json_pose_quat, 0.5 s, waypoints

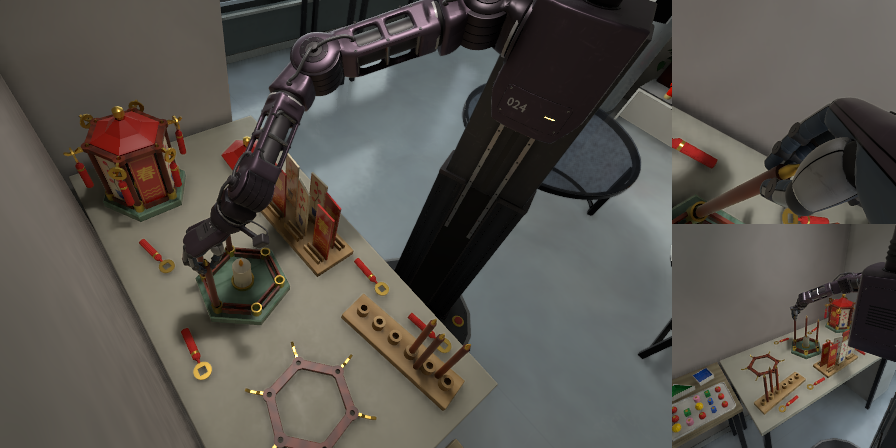R 600 -387 219, 1 -2 -100, 84 -54 2, 7, tips 13 30 104, 20 48 105, 5 50 105, -8 36 47, -18 35 43. Base. Camera 853 -21 910, -57 -25 -78, -54 83 12
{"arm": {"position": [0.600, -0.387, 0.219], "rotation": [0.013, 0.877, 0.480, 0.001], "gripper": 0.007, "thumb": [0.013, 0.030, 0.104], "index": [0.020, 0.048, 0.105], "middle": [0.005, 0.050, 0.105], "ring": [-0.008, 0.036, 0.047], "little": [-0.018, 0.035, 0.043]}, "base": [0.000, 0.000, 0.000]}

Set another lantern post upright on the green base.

{"arm": {"position": [0.599, -0.387, 0.212], "rotation": [0.015, 0.876, 0.482, 0.003], "gripper": 0.000, "thumb": [0.015, 0.042, 0.100], "index": [0.018, 0.041, 0.103], "middle": [0.005, 0.044, 0.103], "ring": [-0.009, 0.035, 0.047]}}
